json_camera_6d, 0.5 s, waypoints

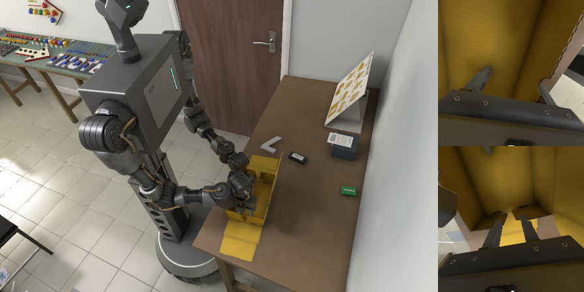R 113 288 1194, 15 68 72, 93 14 -33, 40. L 112 222 1349, 13 73 68, -94 -13 32, 83. Base. Camera 1944, -13 -67 -73
{"right": {"position": [0.113, 0.288, 1.194], "rotation": [0.323, -0.716, 0.619, 0.935, 0.141, -0.325], "gripper": 0.040}, "left": {"position": [0.112, 0.222, 1.349], "rotation": [-0.324, 0.676, -0.662, -0.937, -0.131, 0.324], "gripper": 0.083}, "base": [0.000, 0.000, 0.000]}

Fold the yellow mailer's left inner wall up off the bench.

{"right": {"position": [0.113, 0.298, 1.206], "rotation": [0.324, -0.718, 0.616, 0.937, 0.154, -0.313], "gripper": 0.042}, "left": {"position": [0.106, 0.142, 1.280], "rotation": [-0.300, 0.662, -0.687, -0.881, 0.084, 0.465], "gripper": 0.045}, "base": [0.000, 0.000, 0.000]}
